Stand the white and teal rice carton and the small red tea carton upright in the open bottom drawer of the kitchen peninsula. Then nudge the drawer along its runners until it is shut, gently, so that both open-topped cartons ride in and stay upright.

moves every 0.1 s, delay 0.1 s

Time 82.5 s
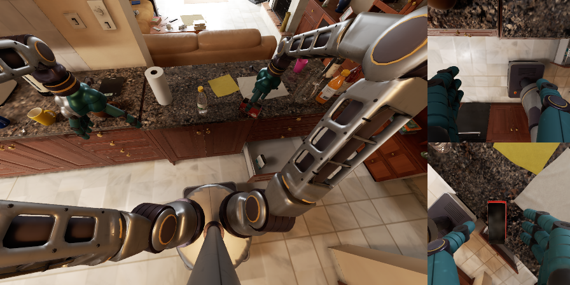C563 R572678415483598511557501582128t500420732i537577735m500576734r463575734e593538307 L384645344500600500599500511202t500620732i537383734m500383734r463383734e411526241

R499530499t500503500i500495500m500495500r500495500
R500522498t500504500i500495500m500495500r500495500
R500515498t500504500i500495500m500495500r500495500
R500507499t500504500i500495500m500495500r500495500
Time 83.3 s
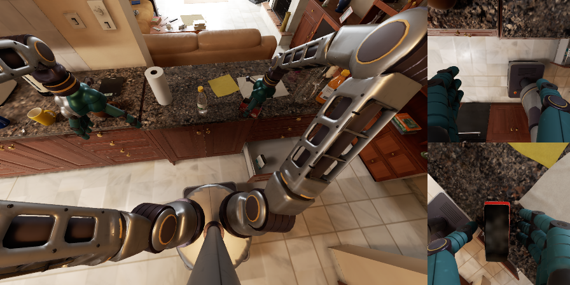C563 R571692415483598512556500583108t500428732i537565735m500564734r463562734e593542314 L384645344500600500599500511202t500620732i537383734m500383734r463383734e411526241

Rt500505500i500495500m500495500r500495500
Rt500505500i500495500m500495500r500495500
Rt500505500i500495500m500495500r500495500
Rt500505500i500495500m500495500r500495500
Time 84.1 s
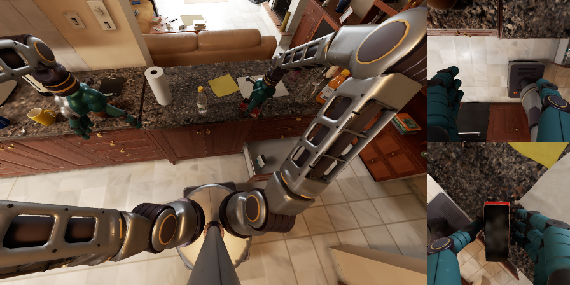C563 R571691415483598512556500583085t500439732i537554735m500553735r463551734e593542314 L384645344500600500599500511202t500620732i537383734m500383734r463383734e411526241

Rt500505500i500495500m500495500r500495500
Rt500505500i500495500m500495500r500495500
Rt500505500i500494500m500495500r500495500
Rt500505500i500494500m500495500r500495500
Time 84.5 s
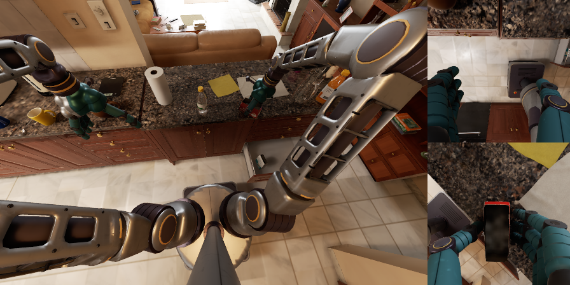C563 R571691415483598512556500583074t500444732i537548735m500547735r463545734e593542314 L384645344500600500599500511202t500620732i537383734m500383734r463383734e411526241

Rt500505500i500494500m500495500r500495500
Rt500505500i500494500m500495500r500495500
Rt500505500i500494500m500495500r500495500
Rt500499500i500499500m500495500r500501500
Rt500504499i500498499m500499499r500498499
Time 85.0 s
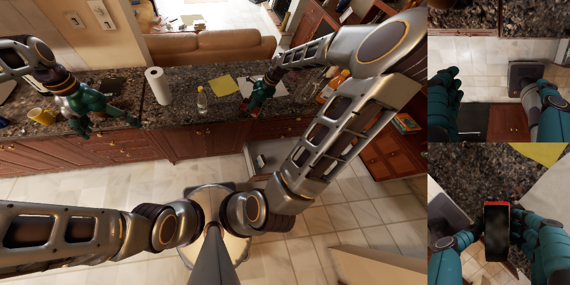C563 R571691415483598512556500583063t500449732i537540735m500540735r463540735e593542314 L384645344500600500599500511202t500620732i537383734m500383734r463383734e411526241

Rt500513497i500494498m500495498r500494498
Rt500522495i500489497m500491498r500489498
R500498498t500523494i500488497m500489497r500488497
Rt500522494i500488497
Ri500487497m500489497r500488497
R500498499
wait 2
R500491499
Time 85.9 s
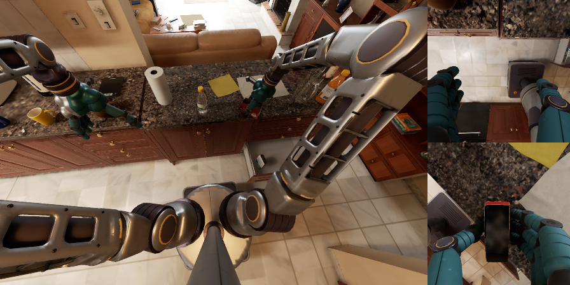C563 R571692415483598512556500583059t500452731i537539734m500539734r463539734e593542313 L384645344500600500599500511202t500620732i537383734m500383734r463383734e411526241

R501482498
R504472490500501500500
R509470479500502500500
R515478465500502500500
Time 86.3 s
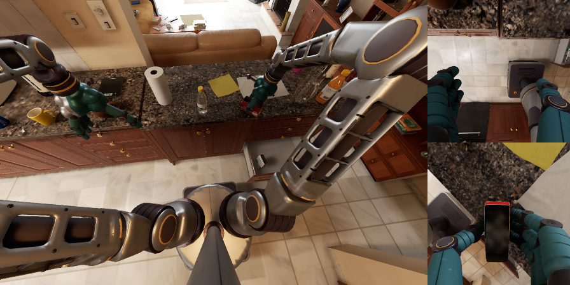C563 R571685413483598512557500582059t500452731i537539734m500539734r463539734e593539309 L384645344500600500599500511202t500620732i537383734m500383734r463383734e411526241

R520490453499503500500
R523498449499504500500
R525500449499504500500
R527503451498504501500
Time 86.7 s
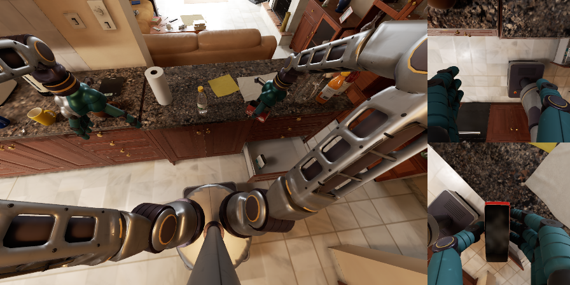C563 R579680396484598514561498579059t500452731i537539734m500539734r463539734e596532291 L384645344500600500599500511202t500620732i537383734m500383734r463383734e411526241

R529508454498505501500
R533517461498507500500
R536524468498508500500
R538531479498508500500
